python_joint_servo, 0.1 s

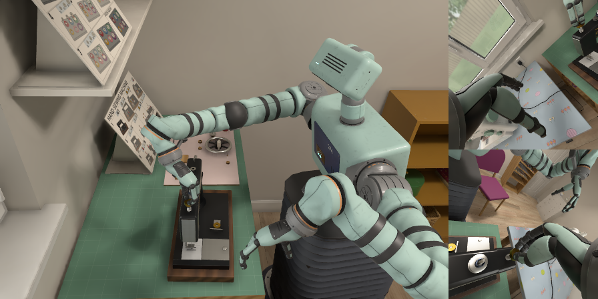R joints 103 8 -38 32 139 -123 -33, 550 92 273, -1 1 -100, -55 84 2, 6, tips 13 30 104, 20 49 106, 5 49 106. L joints 14 93 32 126 122 -106 74, 413 364 342, 0 0 -100, -100 0 0, 81, tips 13 10 103, 18 -89 104, 3 -90 105. Torso joints 189. Base. Camera 604 809 966, -16 -79 -59, -98 18 3
right.servo_j([1.791, 0.141, -0.664, 0.562, 2.431, -2.147, -0.568])
right.gripper.move(0.006)
right.move_thumb(0.013, 0.030, 0.104)
right.move_index(0.020, 0.049, 0.106)
right.move_middle(0.005, 0.049, 0.106)
left.servo_j([0.244, 1.632, 0.554, 2.191, 2.131, -1.854, 1.298])
left.gripper.move(0.081)
left.move_thumb(0.013, 0.010, 0.103)
left.move_index(0.018, -0.089, 0.104)
left.move_middle(0.003, -0.090, 0.105)
torso.move(0.189)
base.move(0.000, 0.000, 0.000)

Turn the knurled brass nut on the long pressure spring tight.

right.servo_j([1.716, 0.211, -0.692, 0.765, 2.333, -2.001, -0.433])
right.move_index(0.019, 0.048, 0.105)
right.move_middle(0.005, 0.049, 0.105)
left.servo_j([0.250, 1.639, 0.545, 2.190, 2.129, -1.846, 1.297])
